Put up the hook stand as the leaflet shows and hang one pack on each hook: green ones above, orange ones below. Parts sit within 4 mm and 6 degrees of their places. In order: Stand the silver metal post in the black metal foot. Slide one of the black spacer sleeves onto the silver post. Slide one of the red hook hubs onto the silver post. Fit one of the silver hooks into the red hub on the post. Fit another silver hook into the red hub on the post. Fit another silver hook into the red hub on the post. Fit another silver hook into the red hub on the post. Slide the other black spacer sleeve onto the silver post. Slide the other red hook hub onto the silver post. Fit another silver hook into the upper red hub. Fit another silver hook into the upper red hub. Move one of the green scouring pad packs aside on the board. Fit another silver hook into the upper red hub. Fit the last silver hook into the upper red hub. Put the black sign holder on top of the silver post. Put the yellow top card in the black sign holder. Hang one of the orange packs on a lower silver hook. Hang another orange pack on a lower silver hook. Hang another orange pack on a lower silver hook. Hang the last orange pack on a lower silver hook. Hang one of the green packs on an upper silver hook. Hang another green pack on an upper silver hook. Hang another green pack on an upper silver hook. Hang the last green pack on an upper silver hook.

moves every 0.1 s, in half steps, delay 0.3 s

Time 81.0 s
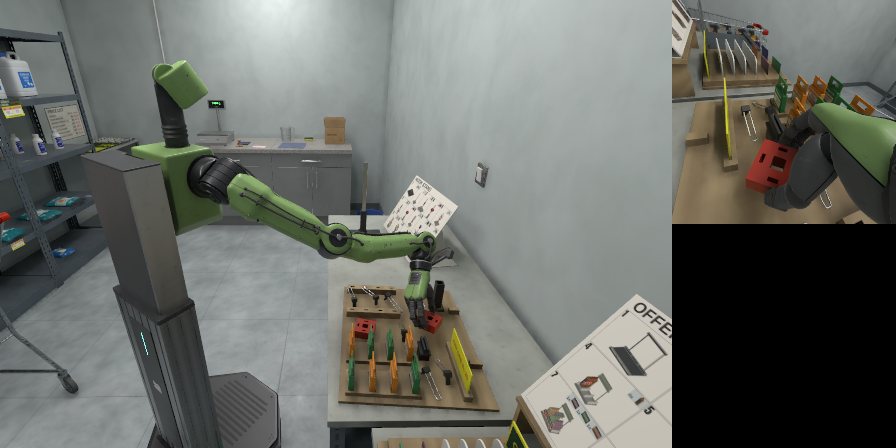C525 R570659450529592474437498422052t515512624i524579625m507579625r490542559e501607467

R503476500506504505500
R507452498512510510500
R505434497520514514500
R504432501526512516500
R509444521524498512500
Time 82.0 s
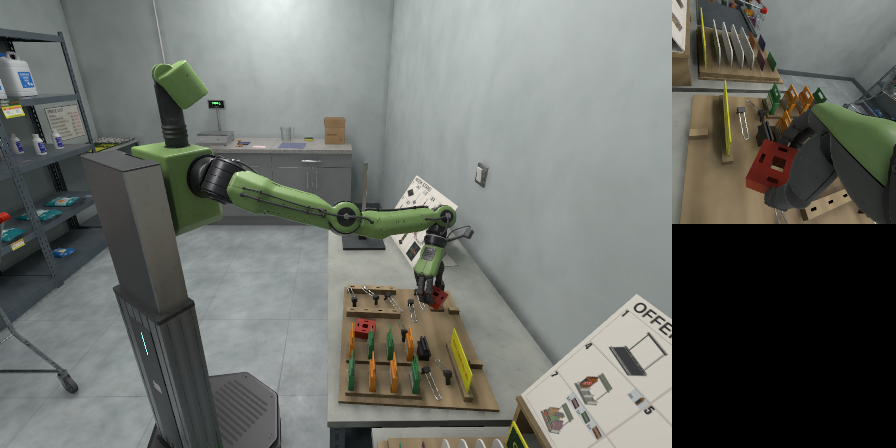C525 R573640456516599497437508423052t515512624i524579625m507579625r490542556e509590470

R527462562517466496500
R524458562515466494500t504530494r500501500
R522456561514468493500
R524456559512466492500
R522454558512466492500
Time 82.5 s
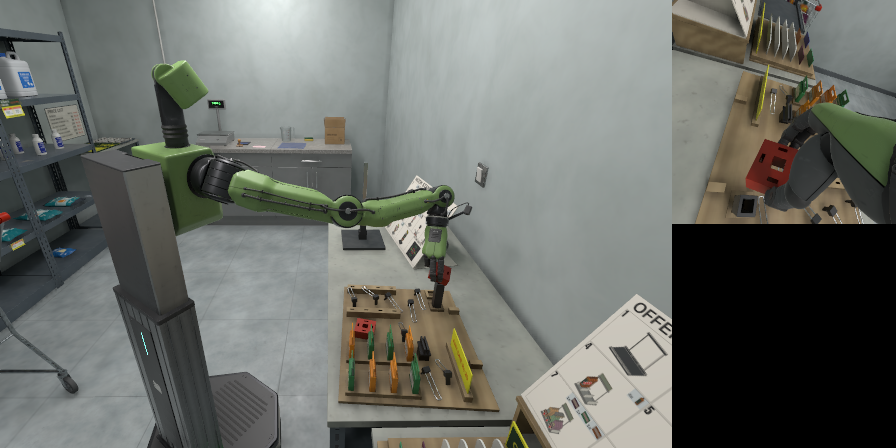C525 R581631473517597517464522409052t515512624i524579625m507579625r490542556e509587475

R519452558511466493500
R516446558509466492500
R515444557509466489500
R516442553509466489500
R514440548509466489500t501531494
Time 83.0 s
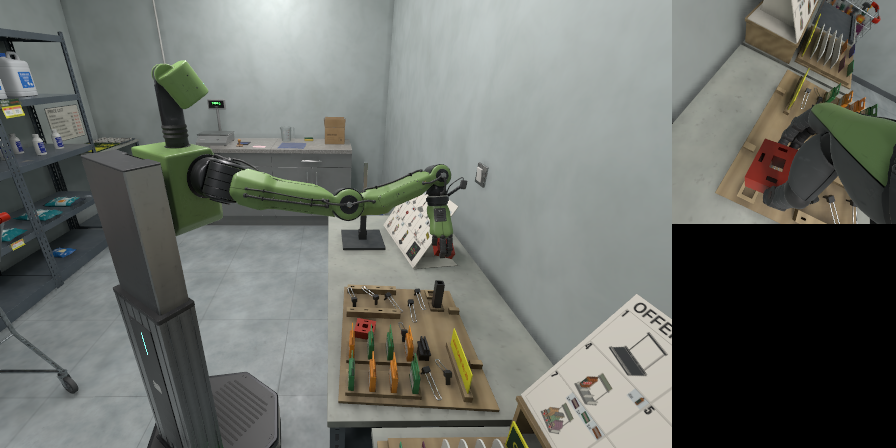C525 R586619489515593532495533406052t516512625i524579625m507579625r490543556e510583480

R510438550507468488500
R509436552506468487500
R506432549504466485500
R504430545503466484500
R502430544503468484500
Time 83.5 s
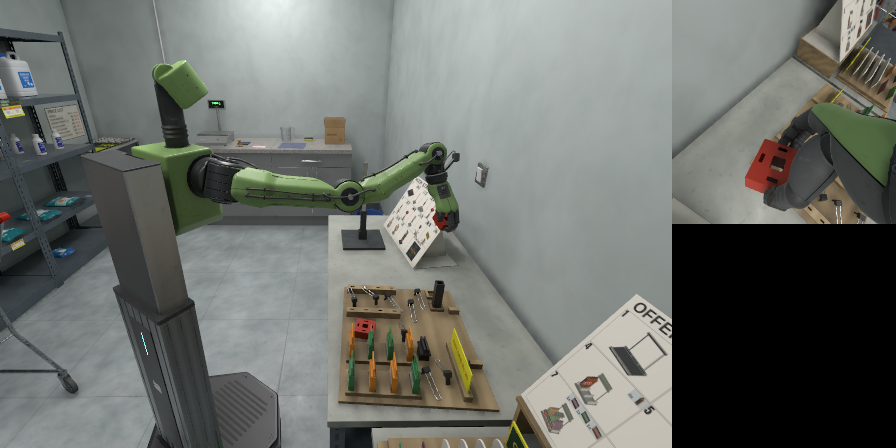C525 R590603503513589543528539412052t515512625i524579625m507579625r490543556e510578485

R501428543503468484500
R499426538501468483500
R498424537500468482500
R496422536500468482500
R493420533500470482500
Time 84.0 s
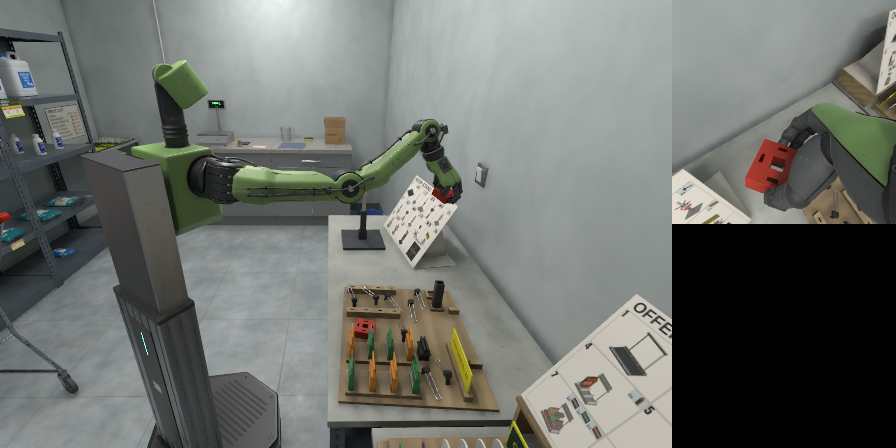C525 R591584515511587549559534427052t515512625i524579625m507579625r490543556e510573490

R490420534498470480500
R489420532498472477500
R487418528496472476500
R485420524495474478500
R487438518497480482500
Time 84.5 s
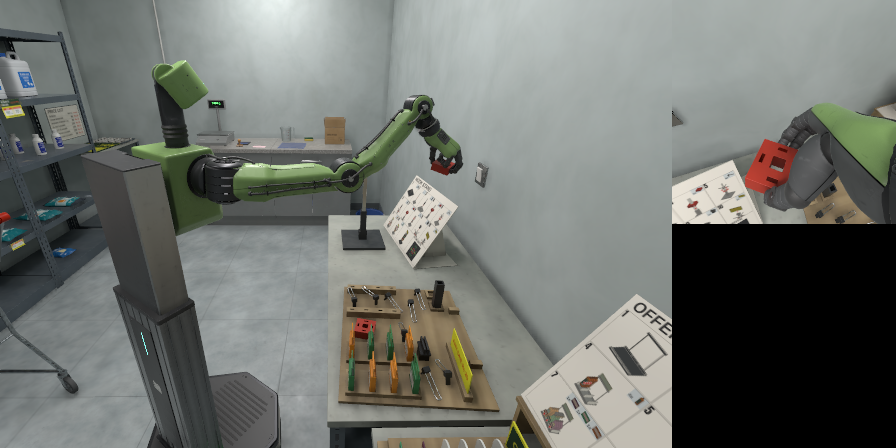C525 R589563524512585551582520447052t515512625i524579625m507579625r490543556e510566494

R491456511497486487500
R495478506498494493500
R499492502500498497500
R502500501
hold
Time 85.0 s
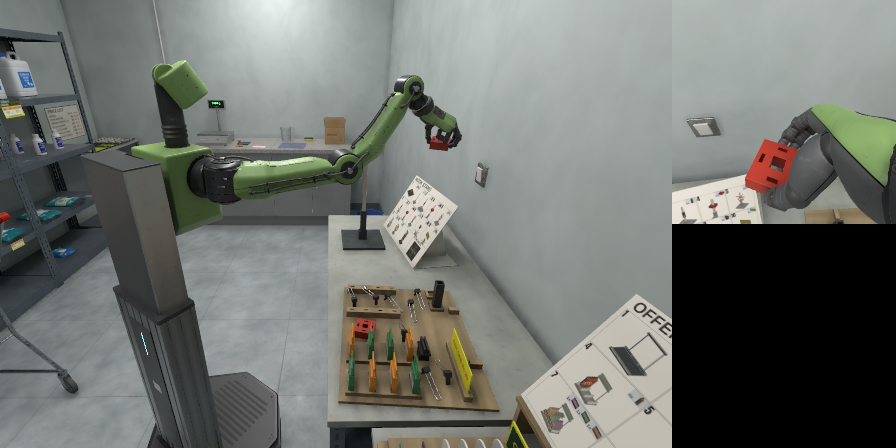C525 R586547528516585550593504463052t515512625i524579625m507579625r490543556e509560497

B500500501
B498500508
B495500521
R497500503 B490500535
R493498505 B487499547
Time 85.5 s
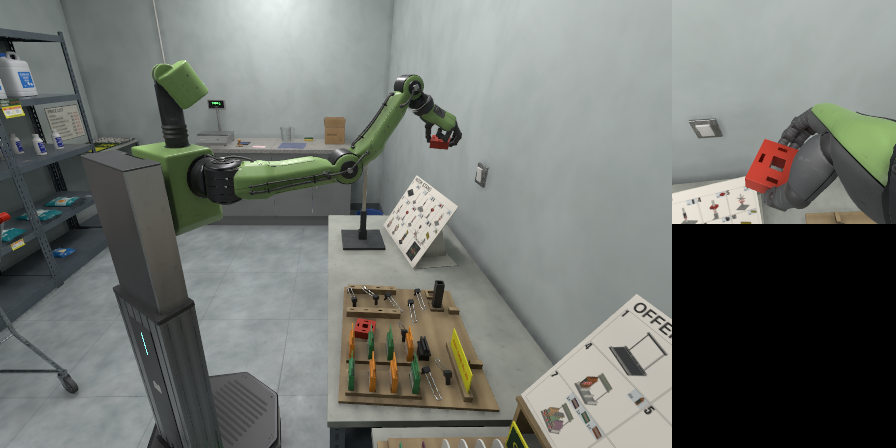C525 R586547529517585551593503464052t515512625i524579625m507579625r490543556e509560497

B484499555
R496498502 B482499562
B481499565
B481499567
B482499564
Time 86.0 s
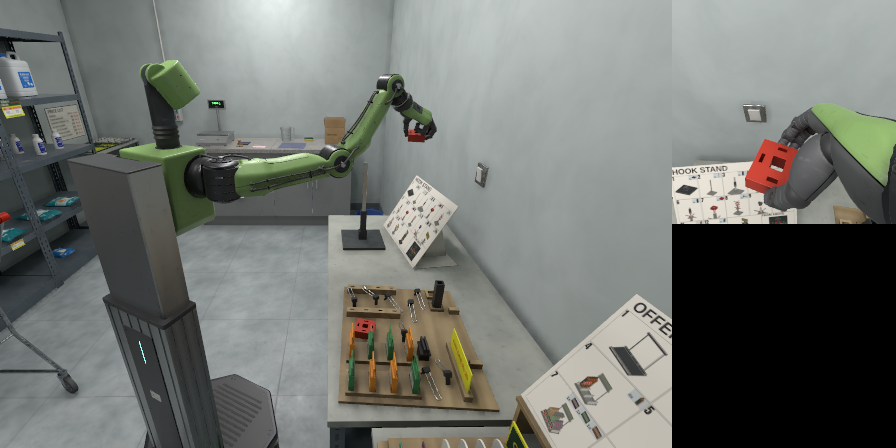C525 R571547560507585553598503481052t515512625i524579625m507579625r490543556e502560512

B485499557
B487499549
B490500539
R503500500 B494500524
R505498497 B499500511
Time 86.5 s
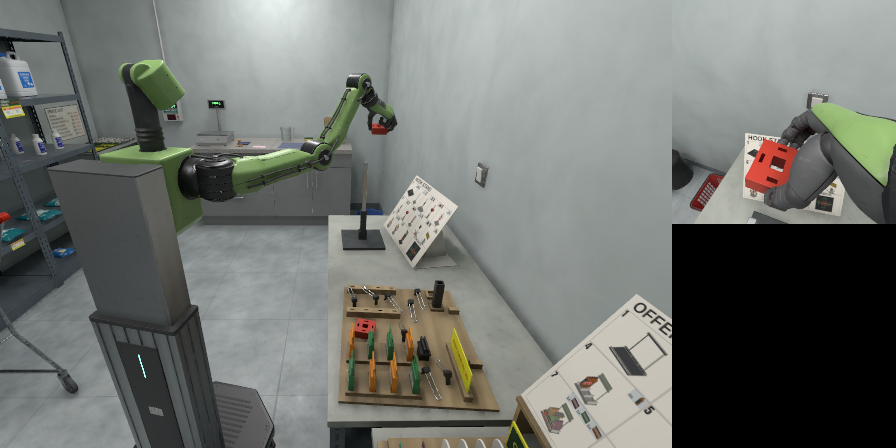C525 R542547595494585553600503506052t515512625i524579625m507579625r490543556e486560532

R505498497
hold
hold
hold
hold
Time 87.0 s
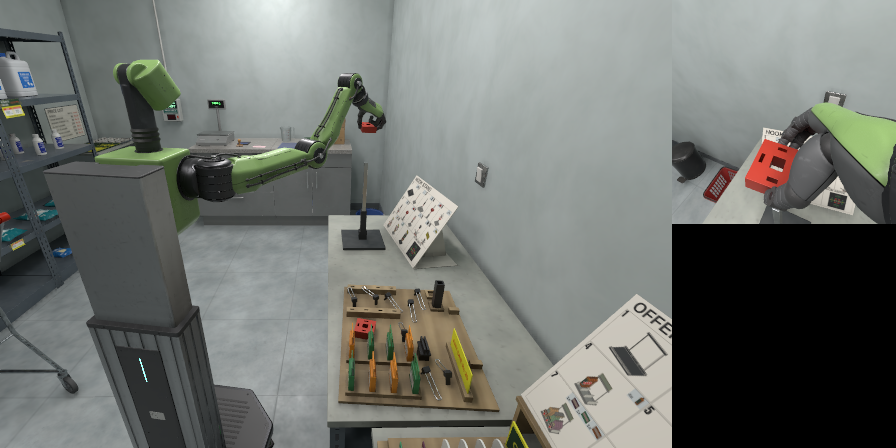C525 R535547601491585552599503511052t515512625i524579625m507579625r490543556e481560537

hold
hold
hold
hold
R498498499
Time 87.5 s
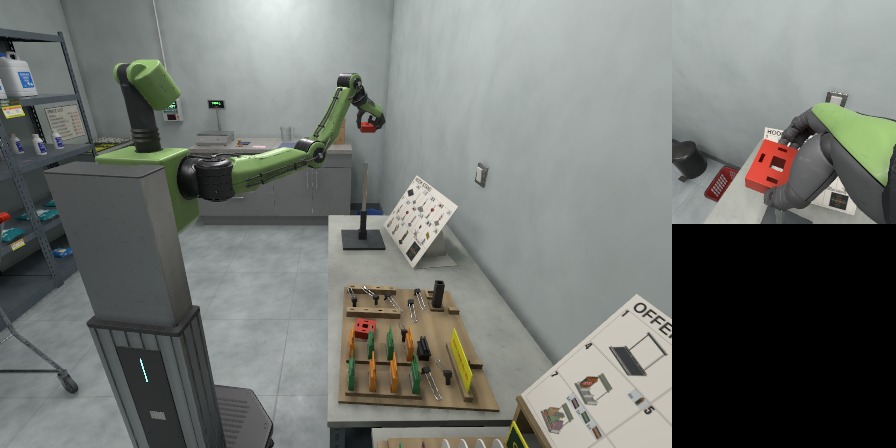C525 R534547602491585552599503512052t515512625i524579625m507579625r490543556e481560538

R498488499e500490500
R500472500e500474500
R500462500e500462500
R497462500e500462500
R497474500
hold
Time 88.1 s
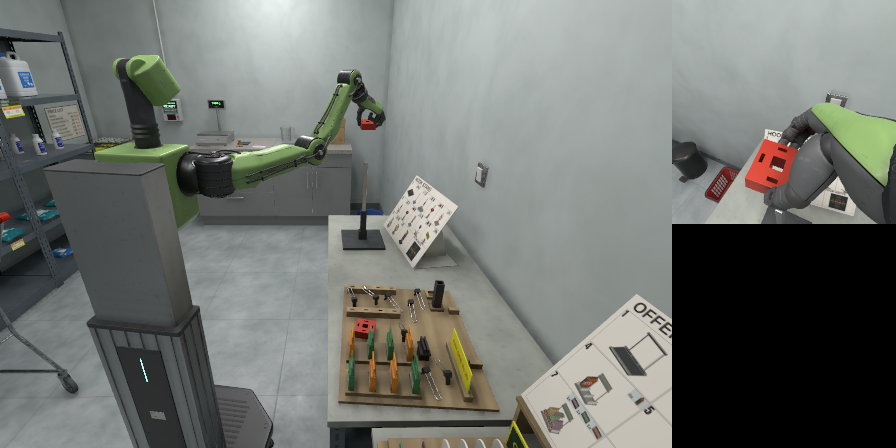C525 R534543602491585552599503512052t515512625i524579625m507579625r490543556e481557538

hold
hold
hold
R498496499
R500504500
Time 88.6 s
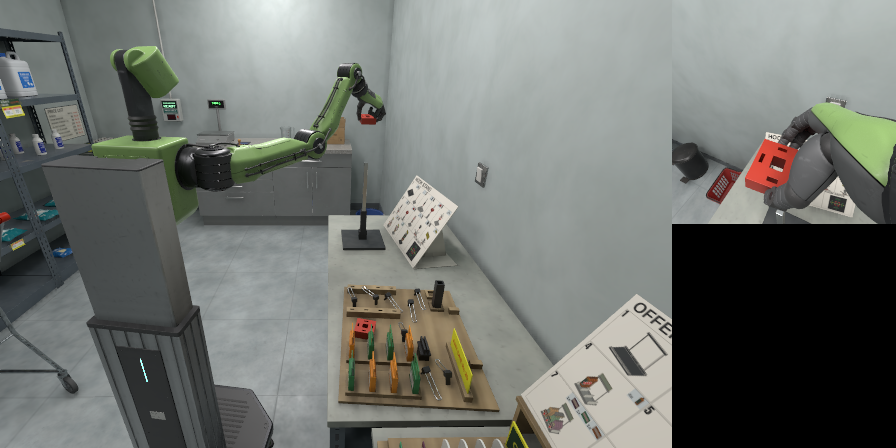C525 R534539602491585553599504512052t515512625i524579625m507579625r490543556e481552538

R500526503496504499500
R500550506493506499500
R499572507490508499500
R499582507490510499500
R500586503488508498500
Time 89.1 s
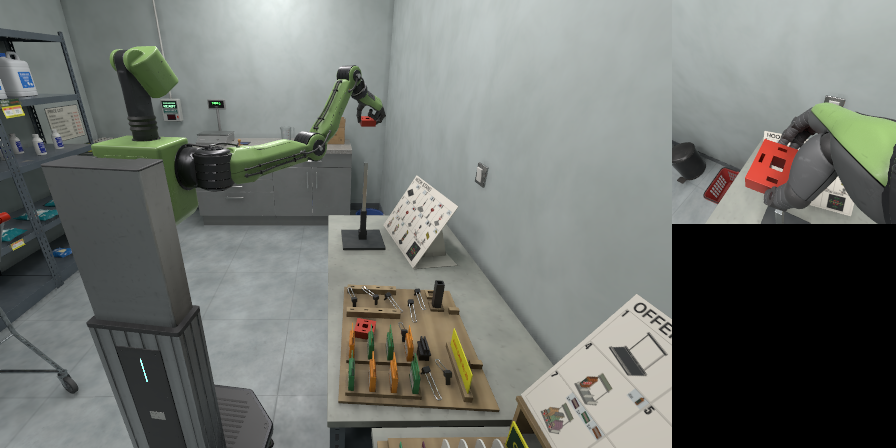C525 R534544603492586551599503510052t515512625i524579625m507579625r490543556e481556538

R501584498488508498500
R500584497488508498500
R497578497491506498500
R497560495491506498500
R495538493
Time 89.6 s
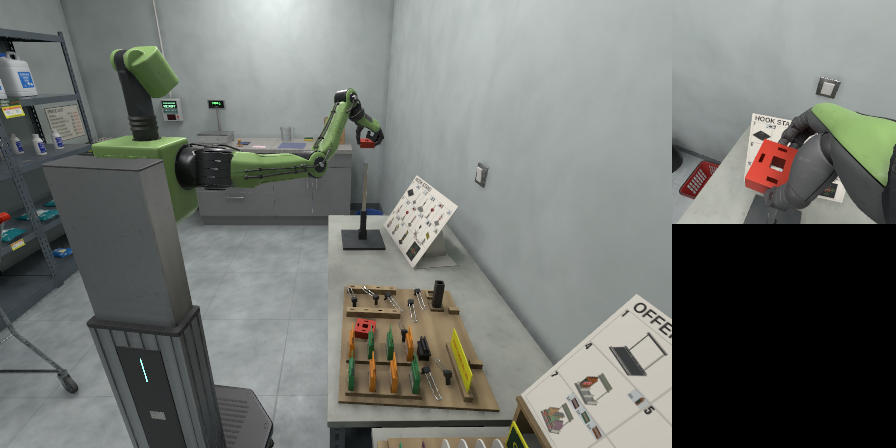C525 R535565603496590543600503502052t515512625i524579625m507579625r490543556e481569536

hold
R498502499
hold
hold
R502504501
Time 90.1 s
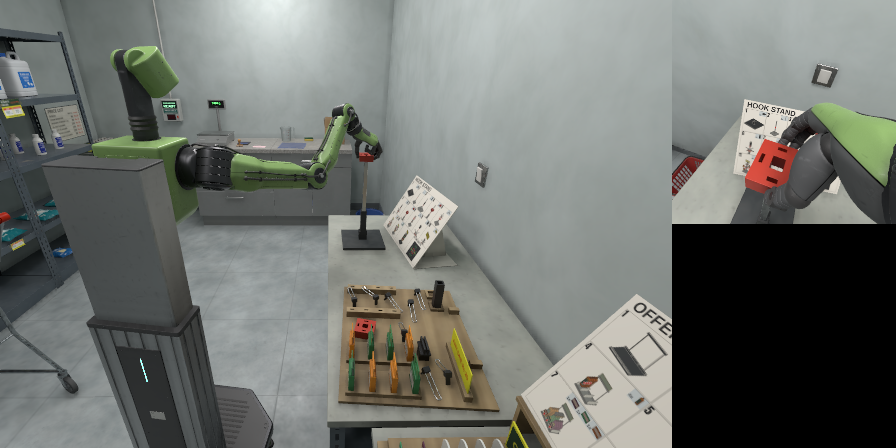C525 R534577602499592539600502499052t515512625i524579625m507579625r490543556e481579534

R502508501
hold
R500502500
R500500500498500499500
hold
hold
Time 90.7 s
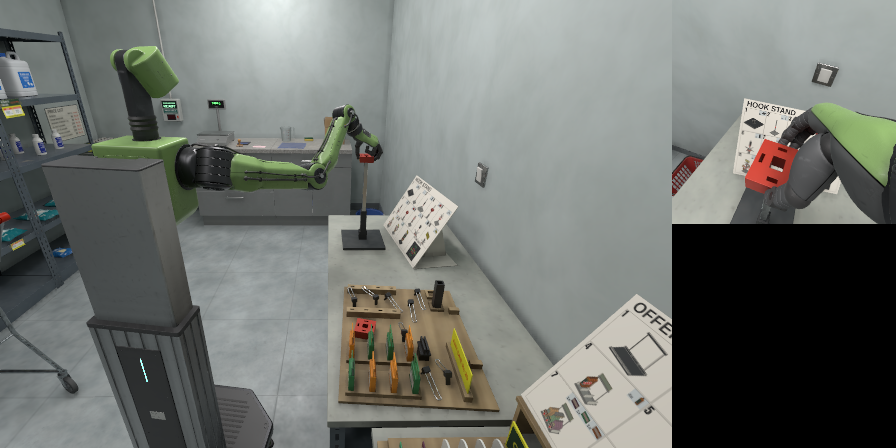C525 R535578602499592539600502499052t515512625i524579625m507579625r490543556e481579533

hold
R498506499
R498514499e500512500
R500516500e500514500
Re500508503
hold
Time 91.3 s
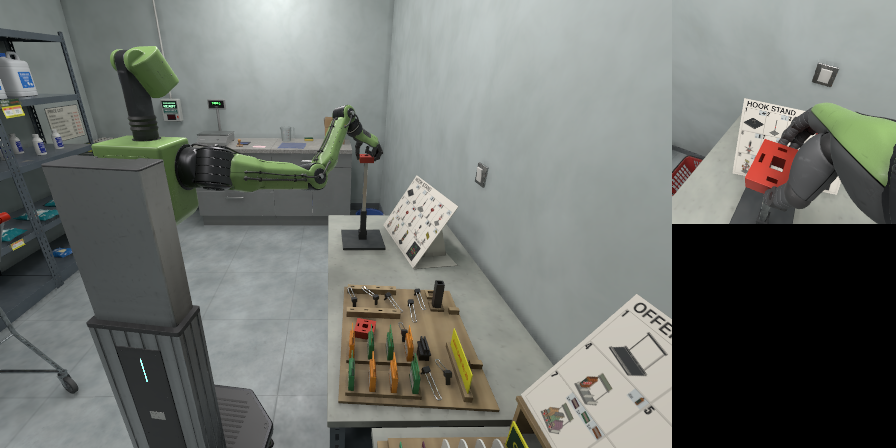C525 R535579602499592539600501499052t515512625i524579625m507579625r490543556e481580533

hold
hold
R498502499e499502502
R500510500e499510502
R500520500e500522503
